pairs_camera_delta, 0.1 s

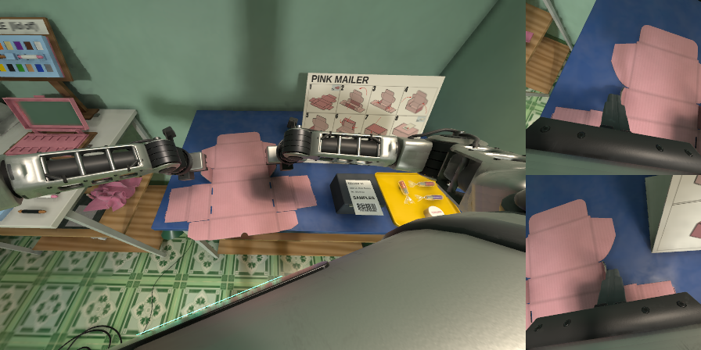R 55 -49 604, -10 10 99, 99 -6 11, 0. L -219 -23 587, -1 8 100, 99 -13 2, 0. Base. Head -19 55. Camera 1312, 0 -57 -82

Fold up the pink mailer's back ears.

R: position x=-30 y=+4 z=+0 rotation rx=-1.0 ry=-5.3 rz=+3.7 grip=+1 | L: position x=+30 y=-2 z=+4 rotation rx=+0.5 ry=+5.3 rz=-3.7 grip=+1 | base forward=+0 left=+0 turn_left=+0.0 | head pan=+0.1 tilt=+0.0
